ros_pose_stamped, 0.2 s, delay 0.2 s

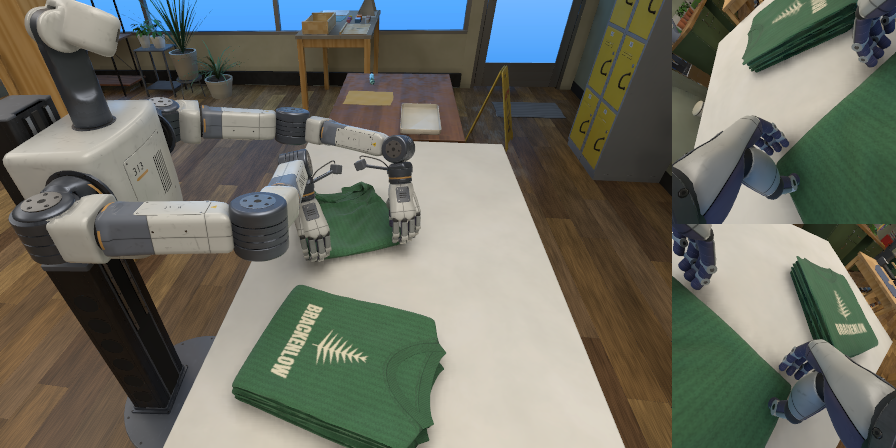R 469 60 44, -8 15 -98, 45 -88 -17, 44, tips 15 18 124, 21 76 125, 4 77 125, -12 76 122, -27 79 109. L 673 126 45, -3 17 -98, -16 97 17, 43, tips 15 -18 124, 21 -76 125, 4 -76 125, -12 -77 122, -28 -78 109. Base. Camera 577 -725 711, -6 80 -60, 100 5 -3
right_pose: {position: {x: 0.4686, y: 0.0600, z: 0.0437}, orientation: {x: -0.968, y: -0.233, z: 0.021, w: 0.084}}
right_gripper: {position: 0.0436}
right_thumb: {thumb_x: 0.0150, thumb_y: 0.0178, thumb_z: 0.1242}
right_index: {index_x: 0.0212, index_y: 0.0761, index_z: 0.1255}
right_middle: {middle_x: 0.0041, middle_y: 0.0766, middle_z: 0.1251}
right_ring: {ring_x: -0.0122, ring_y: 0.0764, ring_z: 0.1216}
right_little: {little_x: -0.0274, little_y: 0.0790, little_z: 0.1094}
left_pose: {position: {x: 0.6732, y: 0.1264, z: 0.0446}, orientation: {x: 0.080, y: -0.993, z: -0.087, w: 0.007}}
left_gripper: {position: 0.0429}
left_thumb: {thumb_x: 0.0151, thumb_y: -0.0179, thumb_z: 0.1243}
left_index: {index_x: 0.0208, index_y: -0.0756, index_z: 0.1254}
left_middle: {middle_x: 0.0038, middle_y: -0.0759, middle_z: 0.1252}
left_ring: {ring_x: -0.0121, ring_y: -0.0771, ring_z: 0.1220}
left_little: {little_x: -0.0275, little_y: -0.0784, little_z: 0.1089}
base: {forward: 0.0000, left: 0.0000, turn_left: 0.000}

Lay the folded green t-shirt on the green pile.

right_pose: {position: {x: 0.4702, y: 0.0561, z: 0.0322}, orientation: {x: -0.968, y: -0.233, z: 0.023, w: 0.088}}
right_gripper: {position: 0.0345}
right_thumb: {thumb_x: 0.0155, thumb_y: 0.0215, thumb_z: 0.1237}
right_index: {index_x: 0.0217, index_y: 0.0729, index_z: 0.1250}
right_middle: {middle_x: 0.0042, middle_y: 0.0764, middle_z: 0.1246}
right_ring: {ring_x: -0.0122, ring_y: 0.0695, ring_z: 0.1216}
right_little: {little_x: -0.0273, little_y: 0.0722, little_z: 0.1094}
left_pose: {position: {x: 0.6742, y: 0.1224, z: 0.0320}, orientation: {x: 0.077, y: -0.993, z: -0.094, w: 0.005}}
left_gripper: {position: 0.0363}
left_thumb: {thumb_x: 0.0151, thumb_y: -0.0235, thumb_z: 0.1239}
left_index: {index_x: 0.0208, index_y: -0.0721, index_z: 0.1249}
left_middle: {middle_x: 0.0038, middle_y: -0.0749, middle_z: 0.1252}
left_ring: {ring_x: -0.0121, ring_y: -0.0692, ring_z: 0.1220}
left_little: {little_x: -0.0276, little_y: -0.0715, little_z: 0.1089}
base: {forward: 0.0000, left: 0.0001, turn_left: 0.000}
